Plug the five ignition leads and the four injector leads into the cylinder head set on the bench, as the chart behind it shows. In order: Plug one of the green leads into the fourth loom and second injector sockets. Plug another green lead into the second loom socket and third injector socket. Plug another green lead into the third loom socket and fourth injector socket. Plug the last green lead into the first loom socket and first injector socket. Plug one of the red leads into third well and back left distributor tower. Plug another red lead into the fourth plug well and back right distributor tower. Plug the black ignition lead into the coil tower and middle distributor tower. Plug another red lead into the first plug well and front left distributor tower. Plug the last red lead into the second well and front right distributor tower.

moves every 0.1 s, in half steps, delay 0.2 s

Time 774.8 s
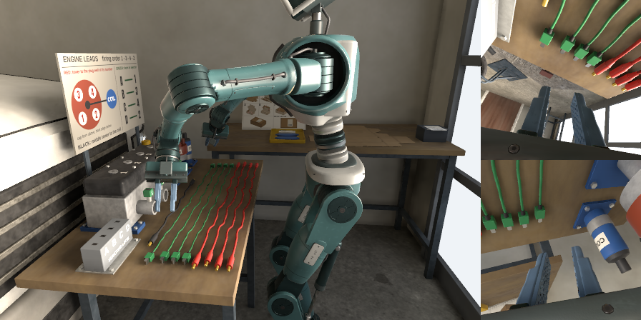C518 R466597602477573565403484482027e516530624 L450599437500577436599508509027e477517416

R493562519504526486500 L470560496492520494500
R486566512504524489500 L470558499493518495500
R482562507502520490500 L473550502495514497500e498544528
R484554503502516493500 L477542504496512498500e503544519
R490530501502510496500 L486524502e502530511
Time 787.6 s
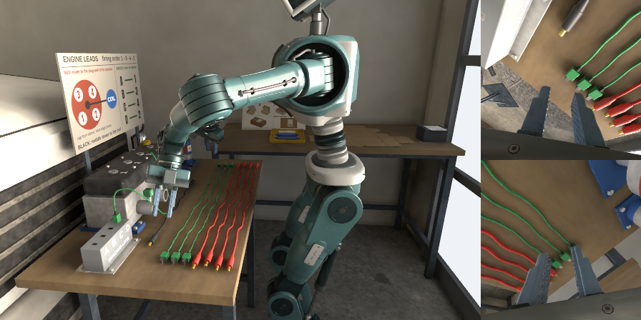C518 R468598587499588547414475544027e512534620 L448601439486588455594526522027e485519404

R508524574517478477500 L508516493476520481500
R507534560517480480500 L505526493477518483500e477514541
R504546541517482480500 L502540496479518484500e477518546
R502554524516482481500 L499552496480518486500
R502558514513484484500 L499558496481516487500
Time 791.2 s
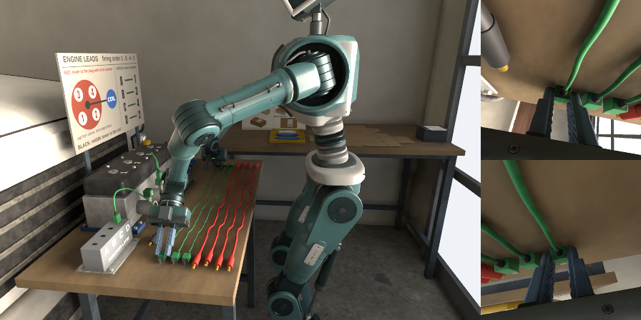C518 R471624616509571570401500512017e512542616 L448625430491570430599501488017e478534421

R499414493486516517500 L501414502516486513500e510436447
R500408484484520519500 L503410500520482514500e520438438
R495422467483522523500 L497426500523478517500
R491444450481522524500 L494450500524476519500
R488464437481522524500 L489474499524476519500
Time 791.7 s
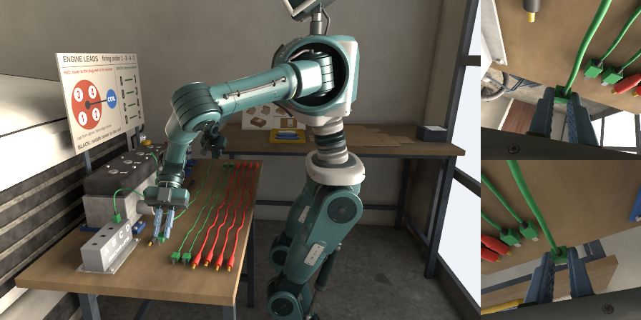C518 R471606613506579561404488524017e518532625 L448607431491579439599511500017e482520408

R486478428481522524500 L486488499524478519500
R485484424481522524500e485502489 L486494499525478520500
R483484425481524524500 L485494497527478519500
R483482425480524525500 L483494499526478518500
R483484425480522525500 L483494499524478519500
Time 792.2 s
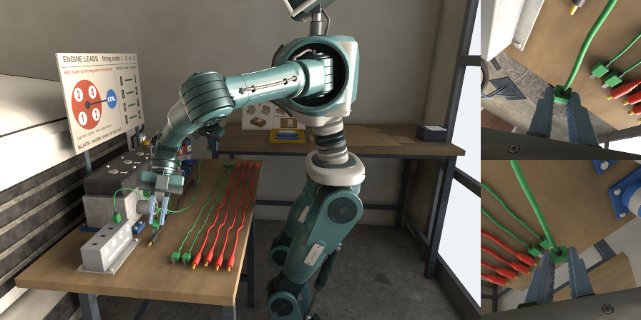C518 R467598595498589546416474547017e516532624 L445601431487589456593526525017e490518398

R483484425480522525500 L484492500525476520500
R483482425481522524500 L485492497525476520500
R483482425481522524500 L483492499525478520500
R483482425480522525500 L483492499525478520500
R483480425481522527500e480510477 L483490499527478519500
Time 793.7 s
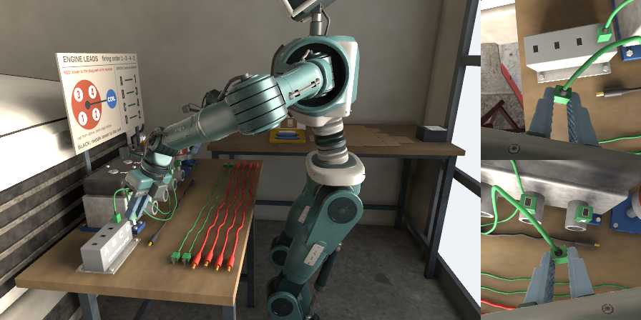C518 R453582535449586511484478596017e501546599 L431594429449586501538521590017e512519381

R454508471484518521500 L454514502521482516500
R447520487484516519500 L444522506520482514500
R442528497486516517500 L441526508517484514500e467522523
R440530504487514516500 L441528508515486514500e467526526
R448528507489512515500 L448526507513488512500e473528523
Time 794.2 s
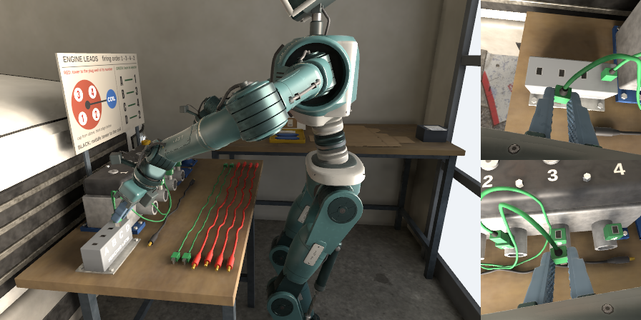C518 R442584527436576509504492600017e500550592 L419597429436576508519506598017e507523384

R468516506493506511500 L470516505508492506500e482518516
R490504503498502504500 L489504502
hold
hold
R500502500
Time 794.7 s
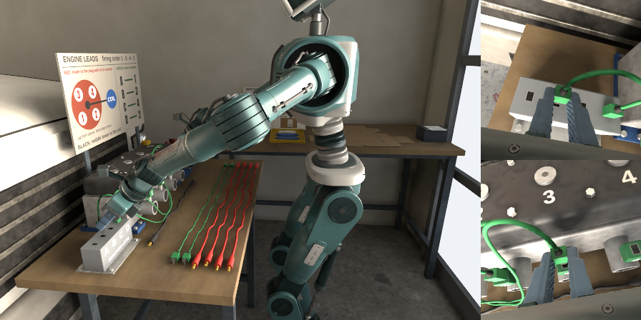C518 R433588528430571509512500599017e501552591 L410601430430571508512500599017e503527388

L500502500
R502508499 L502508499501500502500
R503516497498500501500 L503516500
R502520499 L503520500501502502500
R500518500 L500516500
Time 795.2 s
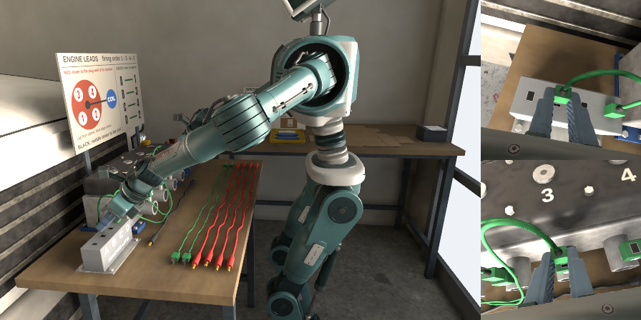C518 R433590527430571509512500599017e501553591 L411603430430571509512499599017e503528388

R500510500500500500500 L500510500
hold
hold
hold
R500514500 L500512500
R500520500 L500520500
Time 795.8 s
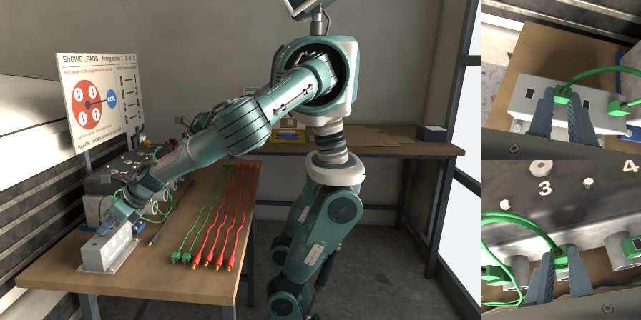C518 R433592527429570509512500599017e502554591 L411604430429570510513499599017e503529388

R499526498 L500526500
R500530500 L500530500
R502530499 L502530499
R504522499 L504524499
R502510499 L502508499
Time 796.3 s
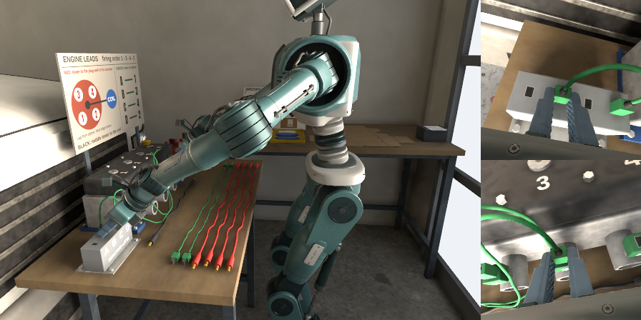C518 R433594527428569509512500599017e503555591 L411607430428569510513499599017e503531389

R500498500e494490502 L502496499
R500496500 L500494500
R500496500
hold
hold
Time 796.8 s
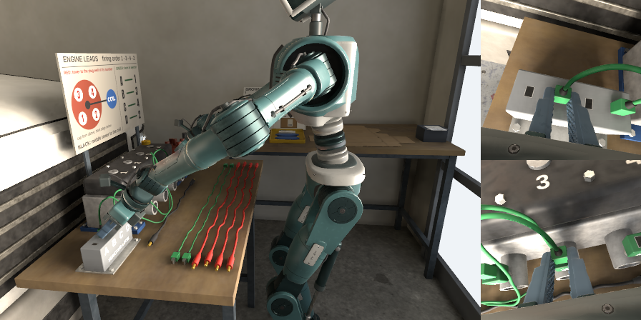C518 R433594527430571509512500599017e502554591 L411607430430571510513499599017e503530389

R500496500500500500510 L502494499500500500510
R500496500500500500507 L502494499500500500507
hold
hold
R511492498 L510494499
R530474495 L529474497
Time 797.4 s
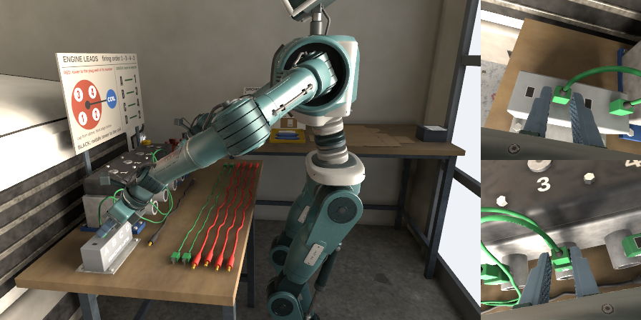C518 R433593527430571509512500599024e502554591 L411606430430571510513499599024e503529389

R553460494505496496500 L554460493495504497500
R574454492511488488500 L575454489487512490500
R584456494516482481503e491480511 L585458488481516484503
R585464501517480477500e489476512 L586464490477520483500
R572478517519480476500 L574476494476522481500
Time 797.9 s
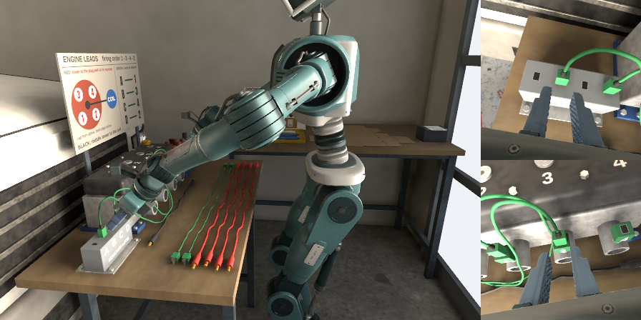C518 R446585526433574508506495600024e501552593 L423597429433574509518505598024e513522381

R553494534520478475500 L555490500476522481500
R534508549519478473500 L535502504475522480500
R522516560519478473500 L522508507475522480500
R516520565519478476500 L519510510476524481500
R516520565519478476500 L518512508476522481500
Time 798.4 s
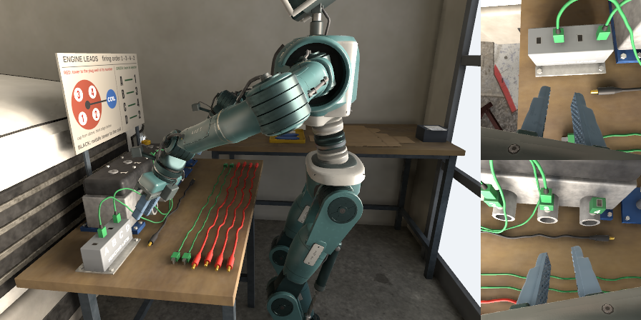C518 R461582534449586510484479596027e503547602 L439593428448586502539521590027e516518379

R516520565520478475500 L518512508475522480500
R515520566520480475500 L518510508475522480500e465494517
R515520566518480474500 L516510507476522481500
R518520567518478474500 L516508507476520481500
R518518567519478476500e516476531 L516510507476520481500
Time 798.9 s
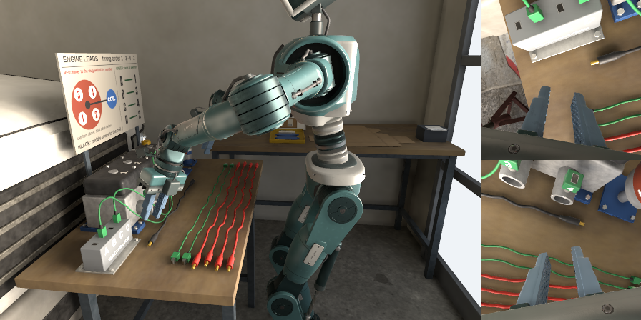C518 R465588551467592518459468586027e509541613 L443596430464593491561531573027e508518383

R515518566519478476500 L516508507476522481500
R515518566519478476500 L516508507476522481500
R515518566519480476500 L516508507474522482500
R516516568519480476500 L516508507474522482500
R516516568520478475500 L515508505476522481500
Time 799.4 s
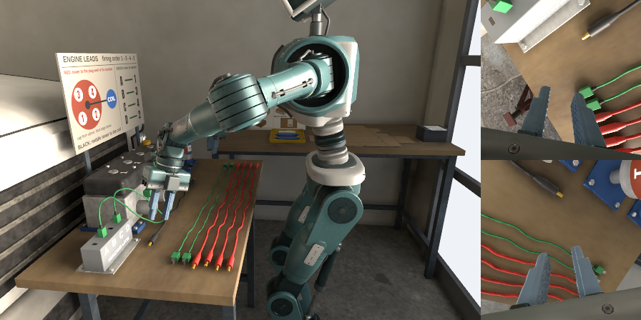C518 R470593569483594529436467569027e513536620 L448598432477594476579533552027e499519389

R513516568520478475500 L515508505476522481500
R515516566519478476500 L515506508476522481500
R513516568519478476500 L515506508476522481500
R514516569519478476500 L515506505476520481500
R515516566519480476500 L515506505474520482500e467502539
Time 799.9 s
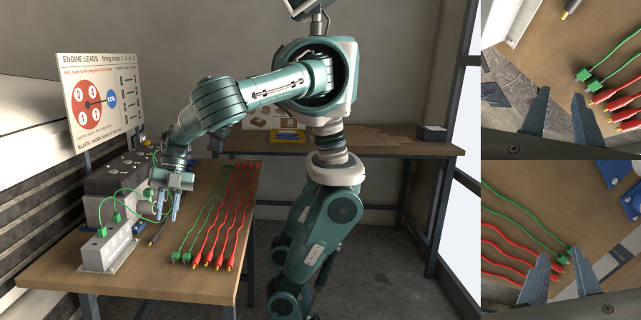C518 R474597587497590544417473549027e517534624 L452600434486590459592527527027e490520397

R513516565520480477500 L514508507474522482500e467502541
R511524556519478479500 L511514507477522483500
R511534546516480479500 L510528502477520483500
R506546532516482479500 L508542501479518484500
R504556520516484481500e478518477 L504552502483516486500
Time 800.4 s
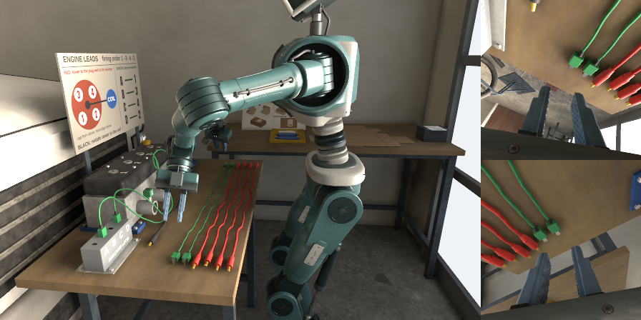C518 R477603604505581559405486527027e519533625 L455603436491581442599514503027e483523408

R502560511513484484500 L500558500484514487500
R500556506512486487500 L500560497485514489500
R501544502508490491500 L502546499491510492500
R502522499
L500504500500502500500
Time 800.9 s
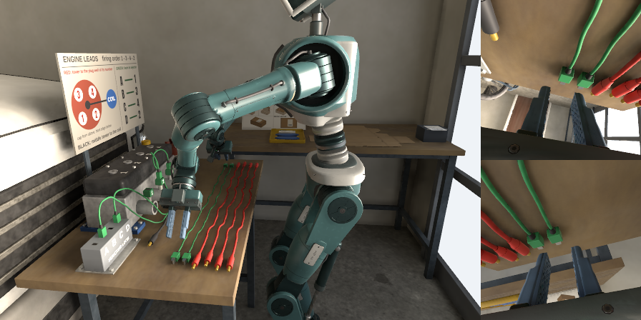C518 R478617609508571570401499513027e514540619 L456618436491571430599501488027e479532418

R500500500500500500500 L500500500
hold
hold
R503510503 L500510497
R502522506 L500522494499498498500
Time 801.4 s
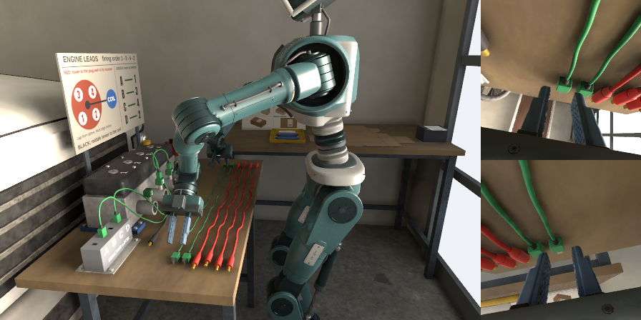C518 R478619609508571570401500512027e513540618 L456619436491571430599500487027e479532419

R501528504 L499528496
R497526500 L497526500500500500500
R487516500 L487516503
R479506503 L477504504
R481500503 L481500503
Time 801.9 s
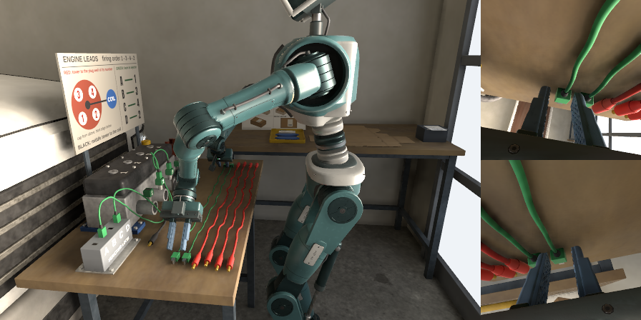C518 R478624609508571570401500512027e513543616 L456625435492571430599500488027e479536421

R494500500 L496500501
R511500498 L511500498
R520500499 L520500496e500494494
R516500507 L515500490
R507500515 L503500485
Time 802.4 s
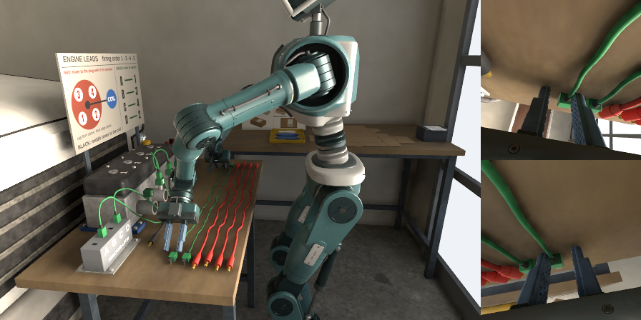C518 R476625609508571570401500512027e513543616 L454625435491571430599500488027e479536421

R504500523 L498500476
R503500529 L495500473
R501500520 L497500481
R499500508 L499500493
hold
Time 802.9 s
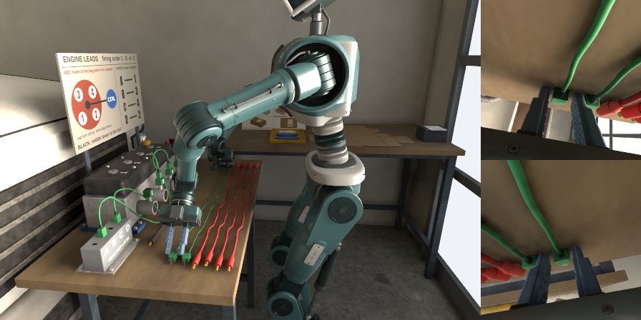C518 R478625615508571570401500512027e516542619 L455625430491571430599500488027e480534418

R500498500500500500473 L500500500500500500473
hold
R500500500
hold
hold
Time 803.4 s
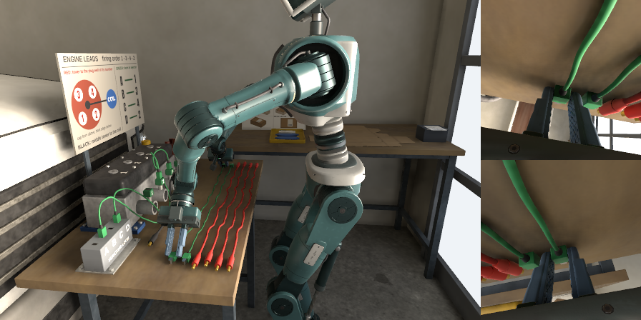C518 R478624615508571570401500512017e516542619 L455625429491571430599500488017e480534417

hold
R500472500495504504500 L500472500504496505500
R500442497492510509500 L498440501511490509500
R498416494487516516500 L497416503516484513500
R495408488486520520500e527450538 L497410503520480514500
R490420477483522523500e521460527 L493426504523478517500
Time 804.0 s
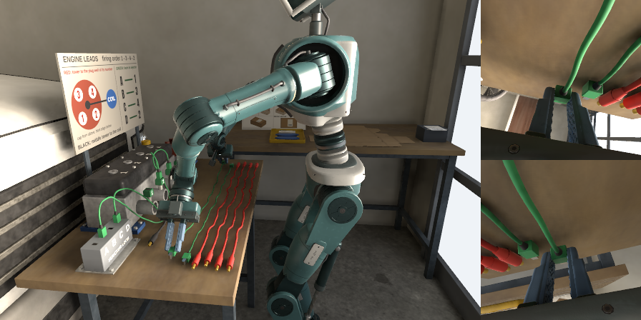C518 R478616614508574567401495516017e519536624 L455616430491574433600505492017e482527410

R489442462481522524500e514476517 L488450505524478519500
R485466452481522524500e505492506 L485474507524478519500
R481478447481524524500e498496501 L481486508524478519500
R480484446480524525500 L480492507525476520500
R482484445480522525500 L480494507527476519500
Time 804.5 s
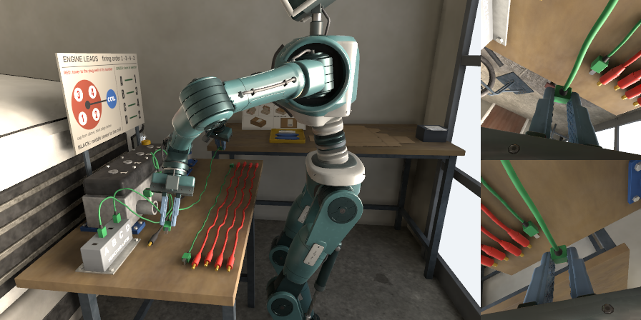C518 R475600605502585552410479538017e522530628 L452602431490585449597521515017e489520399

R482484445480522525500 L480494507527478519500
R482484445480522525500 L480494507524478519500
R480482446481522524500 L480494507524478519500e520494480
R480482446481522524500 L480492507525478520500e523490478
R480482446480522525500 L480490507525478520500
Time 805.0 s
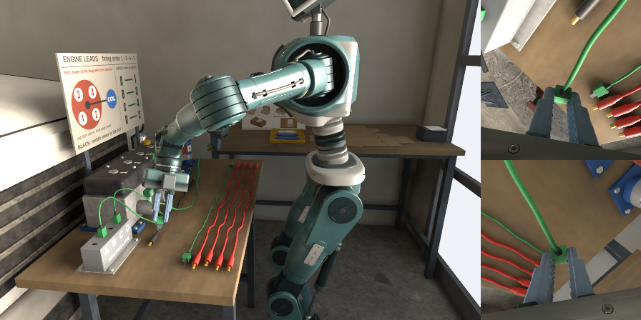C518 R470595591490593536426469560017e521531628 L447600433482593467586531541017e495519393

R480482446480524525500 L480490507525478520500
R479482444480524525500 L480492507524478519500
R477480446482522526500 L478492505527478519500
R480480446482522526500 L478490505527478519500
R480480446480522525500 L480490507525478520500
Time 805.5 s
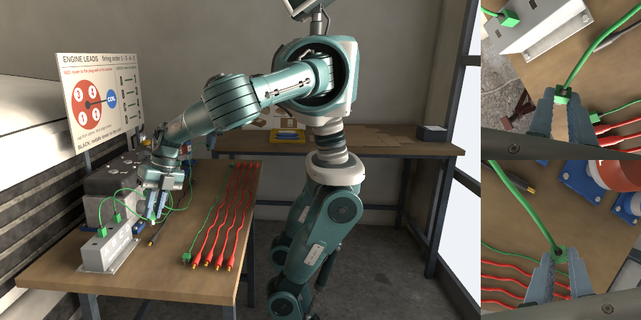C518 R465590576475594523449467580017e519534625 L441597435470594484569533565017e501519388

R479480447480522525500e487508488 L480490507524478519500
R479480447480522525500 L478490505524478519500
R479478447480522525500 L475488505525478520500
R480480449480522525500 L478488505525478520500
R477482451482522526500 L475492505526478518500
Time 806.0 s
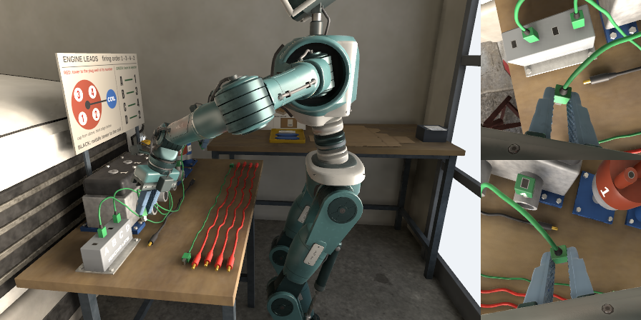C518 R459585561457589513474474593017e515537621 L435595436455589498548526584017e506520384

R472486458482522526500 L471496506526478518500
R461498470483520523500 L460504505523480517500
R453510482483518520500 L453514506520480517500
R445522492484518519500 L444522508519482516500
R442526500487516519500 L440528510517484514500
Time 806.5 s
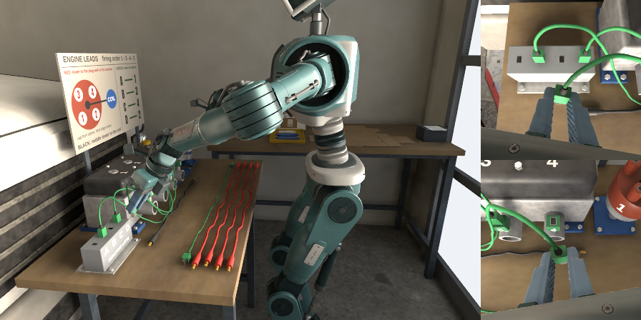C518 R451582551440580509498487599017e512544615 L427594438440580506527512596017e507523384

R441528505489514518500e500516487 L441528508516486513500
R448526507489512515500e499512490 L448526507515488511500
R469518503492506509500 L469516503509492508500
hold
R500500500
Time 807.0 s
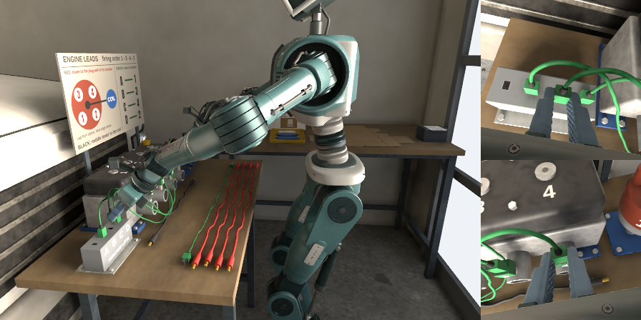C518 R437589551430571509512500599017e512549611 L412601440431572509513500599017e501530390

hold
L500500500
hold
R501504502 L500502500500500503500
R503508500 L500504500500502506500
R503510500 L501506502501502507500
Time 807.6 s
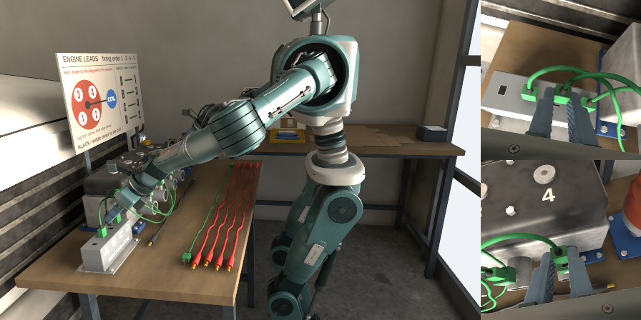C518 R436589551430571508512500599017e512549611 L412601440430571509512499599017e501531390

R502510499 L500506500502502509500
R500508500 L500508500
R500508500 L499510498
R500508500498502501500 L500512500e494502505
R500508500 L500514500e495502504
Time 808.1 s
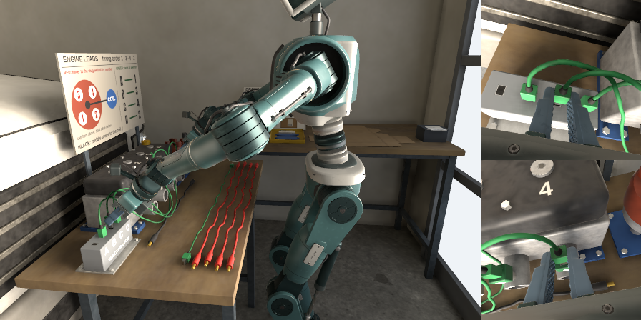C518 R436591551430571508512500599017e513550611 L412603440426567511514499599017e503533390

R500508500500500500500 L500510500e497502503
hold
R500506500
hold
R500506500
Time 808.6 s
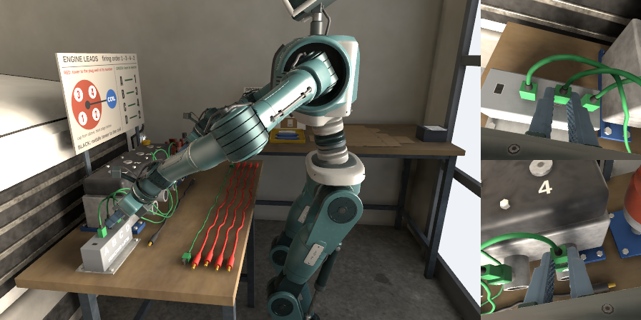C518 R436592551429570508512501599017e513550611 L412604440426566511514500599017e502533390

R500512500 L500514500
R500520500 L500520500
R500526500 L500528500
R500530500 L500532500
R502530499 L502530499
R503522500 L503522500
R503508500 L503508500
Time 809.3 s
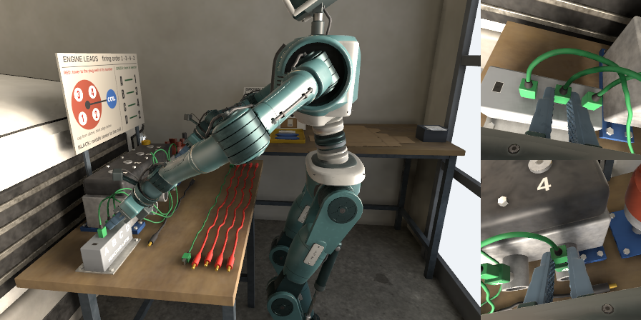C518 R437594551428569508512501599017e514552610 L412607440425565511514500599017e502535391

R500498500 L500498500
R500496500 L500496500
hold
hold
R500496500500500500510 L500496500500498500510
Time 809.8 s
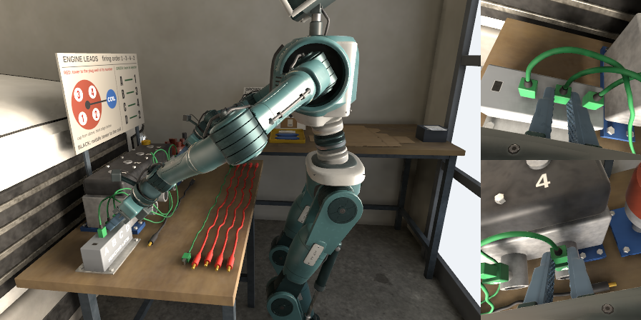C518 R436594551430570508512501599017e513551611 L412607440426567510514500599017e502534391

R500496500500500500507 L500496500500498500507
hold
hold
R510492499 L511492498500502500500
R529474497502500499500 L533474495
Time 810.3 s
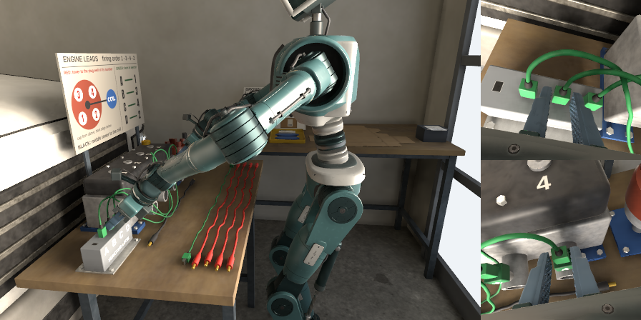C518 R436593551430571508512501599024e513551611 L412606440426567510513500599024e502534391

R554458493505496493500e503480519 L556460492495506497500
R576452490511488488500e500474521 L576454487487512490500
R585458495514482483503e501472520 L586458487480516486503
R585466498517480477500e500474518 L586464490476520481500
R573478509519478476500 L573476493475522480500
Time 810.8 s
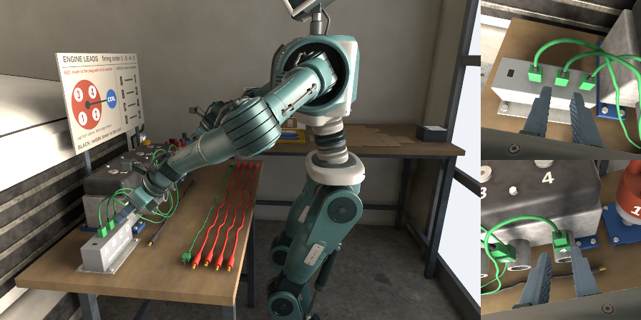C518 R449585550433574508506495600024e514546615 L425597438430570510519505598024e511525382

R554494523520478475500 L556490494475522480500
R536508535520478475500 L538502499475522480500
R525516542519478473500 L528508499475520480500
R522520544519478473500 L523510502475522480500
R521522546519478476500 L521510500473522481500
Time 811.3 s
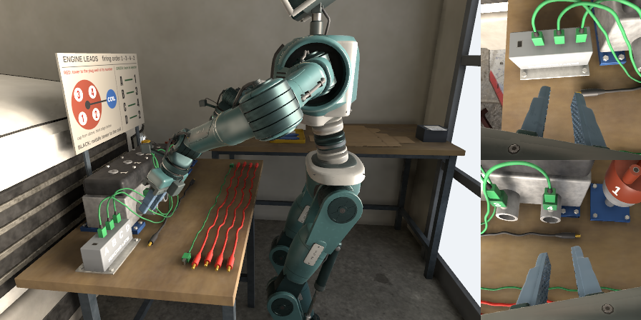C518 R465582555449585510484479596027e516540621 L440594436445583504540522589027e514520380

R519520547519478476500 L521510500473522481500
R519520547519480476500 L523510499475520480500
R519518547519480476500 L523510499476520481500
R519518547520478475500 L521510500476520481500
R519518547520478475500 L521510500473522481500e467498520
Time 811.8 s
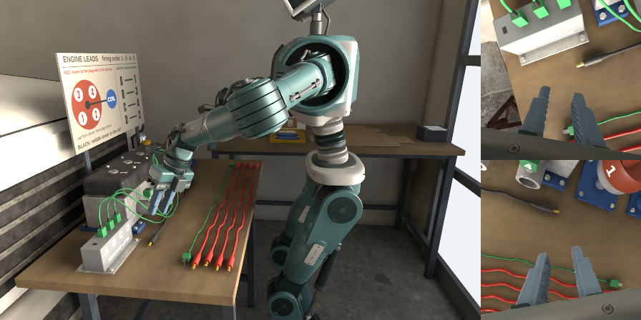C518 R470588567467593518459469586027e520535625 L446596436461592493561532573027e508521383

R518520545519478476500 L520508499473522481500e467496520
R519518547519478476500 L521508497476520481500
R519516547519478476500 L521508497476520481500
R519516547519480476500 L520506499475522480500
R518518548519480476500e501488504 L520506499473522481500
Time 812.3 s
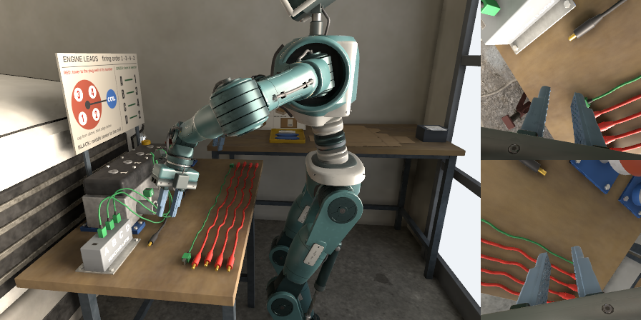C518 R475592580483594530436467569027e522533628 L452599436474594477579534551027e501521388

R518518548519478476500 L520506499474520482500
R518516548519478476500 L521506497474520482500
R518516548519478476500 L520506499475520480500
R518514548519478476500 L520506499475520480500
R518516548519478476500 L519506497476520481500
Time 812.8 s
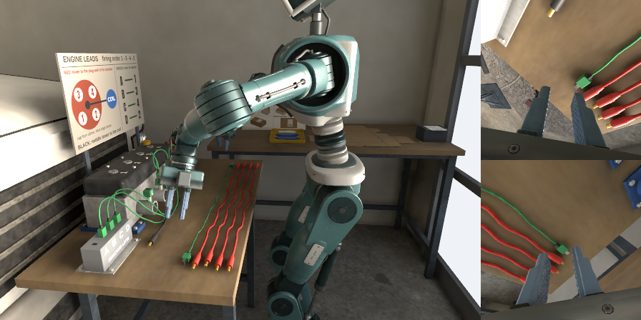C518 R480597593496590544417473549027e523531629 L458600436484590459592528527027e493522395

R516516547519480476500 L519508497476522481500
R514522541519480476500 L517516498476520481500
R510534531519480479500 L513528500477520483500
R508546522517482480500 L509540498479518484500
R506556516516484481500 L506552498480516486500e475526545
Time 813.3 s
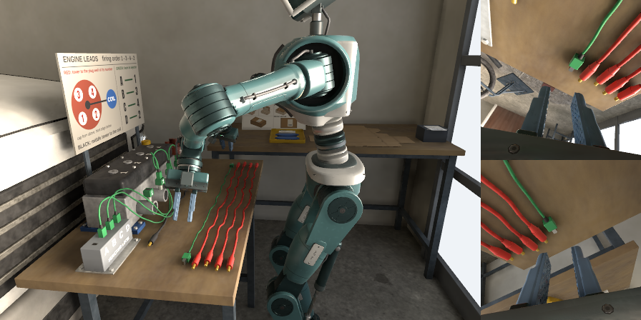C518 R484602605505581559405486528027e522532628 L463603435491581442599514504027e486525404

R502560509513484484500 L503558497481514487500
R503560503511486485500 L500560497485514489500
R501544502508490491500 L500544497491510492500
R500520500 L500520500
hold
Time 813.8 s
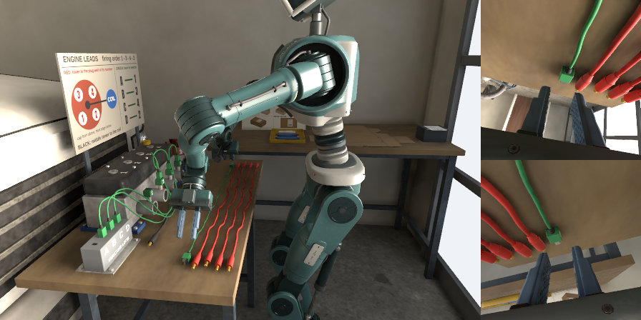C518 R485617608508571570401499513027e517540621 L464617435491571430599501488027e481533415

L500500500500500500500
hold
hold
R501512502 L503506495500500500491
R503524503 L507512489
R504530502 L505516490
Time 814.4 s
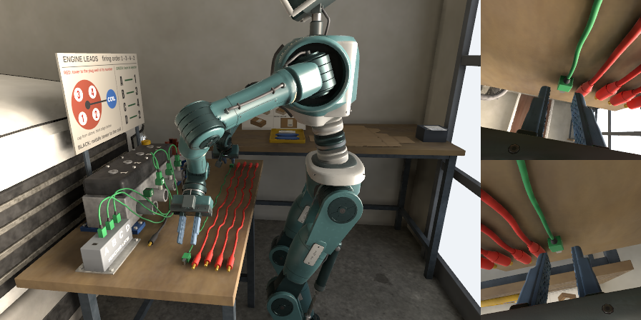C518 R485619608508571570401499512027e517541621 L463619435491571430599500487026e481534415

R498526501499500498500 L502516496
R489516502e489502491 L500520500
R480504501500500500500 L500524500
R484498500 L500516500
R497500500 L500506500500500500512
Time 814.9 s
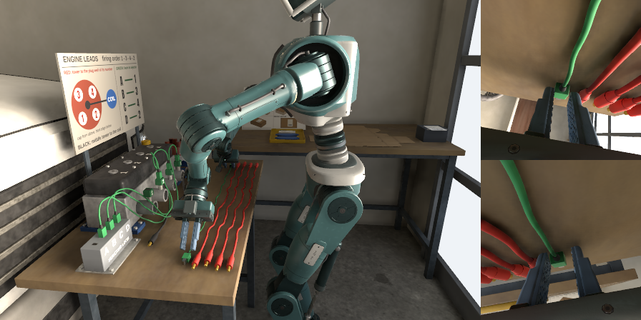C518 R484625609508571570401500512027e515543618 L464623433491571430599500487018e482537416

R510500499 L502502499
R520500499
R516500507 L502500499
R507500515 L502500499500500500497
R504500523 L499500490
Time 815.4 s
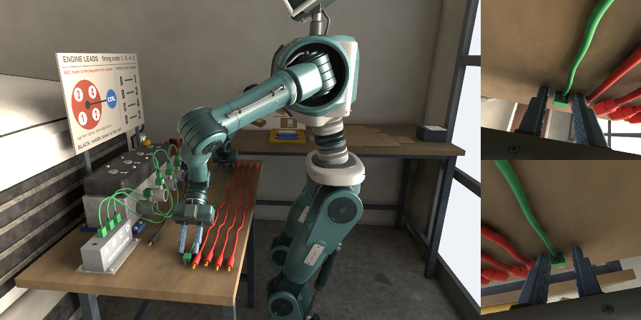C518 R485624609508571570401500512027e517543619 L464625433491570430599500487030e482537416

R503500529 L496500480
R501500520 L495498475
R501500507 L496498477
L498500486
hold
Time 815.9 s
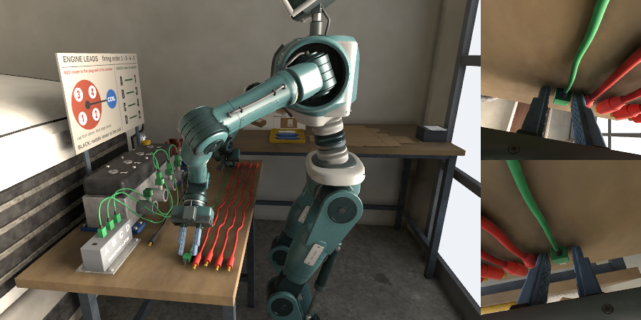C518 R486624614508571570401500512027e519541622 L464625429491570430599500487027e483536413

hold
R500500500500500500473 L500500500500500500473
hold
hold
hold
